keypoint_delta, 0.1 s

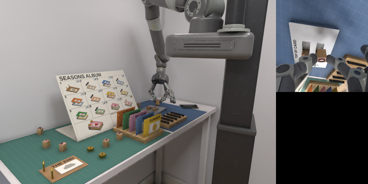R 135 297 1219, -9 94 -33, 92 -5 -38, 16, tips 0 -22 175, 30 96 175, 0 18 178, -30 97 176. Base. Camera 1176, 0 20 98, 100 -1 0

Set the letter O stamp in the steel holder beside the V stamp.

R495502484504499498475501505t500511496i500499501m500483493r500499501 B500500500
